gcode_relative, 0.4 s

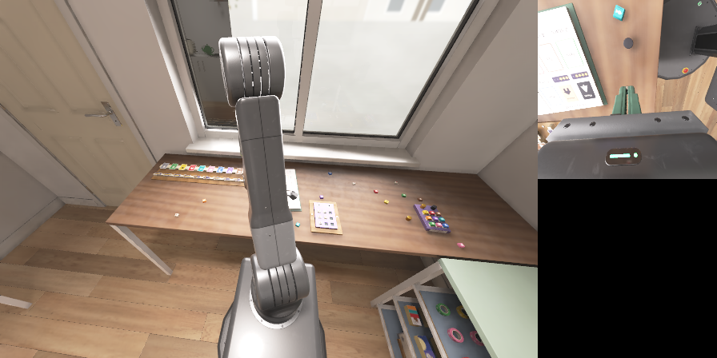R 367 44 78, 0 0 -100, -100 0 0, 3. Base. Camera -87 9 739, 71 7 -70, 10 -100 0

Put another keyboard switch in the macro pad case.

G91 G1 X4.7 Y-99.4 Z-0.2 A0.0 B0.0 C0.0 S0.0
